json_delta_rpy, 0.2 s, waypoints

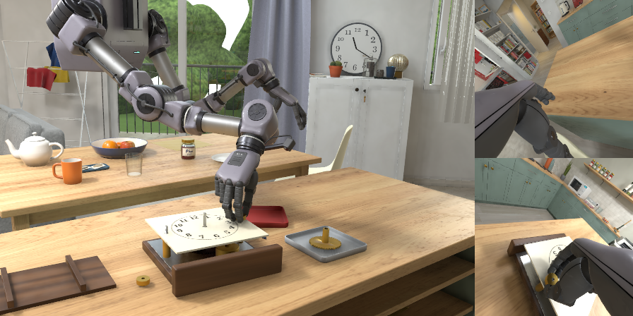R 608 -438 942, 0 0 -100, -21 -98 0, 19, tips 15 29 124, 22 62 125, 5 63 125, -11 40 65, -27 38 59. L 550 280 1026, 0 0 -100, -100 0 0, 96, tips 15 12 123, 26 -105 124, 5 -106 125, -16 -106 122, -40 -102 103. Base. Camera 889 -1375 1301, -29 93 -23, 95 30 2

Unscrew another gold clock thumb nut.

{"right": {"position": {"x": -0.8, "y": 0.2, "z": -0.8}, "rotation": {"roll": -0.3, "pitch": -0.2, "yaw": 23.9}, "grip": 0.01, "thumb": {"thumb_x": 2.0, "thumb_y": 21.5, "thumb_z": -7.5}, "index": {"index_x": -1.0, "index_y": -12.2, "index_z": -4.0}, "middle": {"middle_x": 0.0, "middle_y": -10.9, "middle_z": -5.0}, "ring": {"ring_x": 0.0, "ring_y": 0.0, "ring_z": -2.9}, "little": {"little_x": 0.0, "little_y": 0.0, "little_z": -2.4}}, "left": {"position": {"x": -0.7, "y": 0.1, "z": -0.3}}}
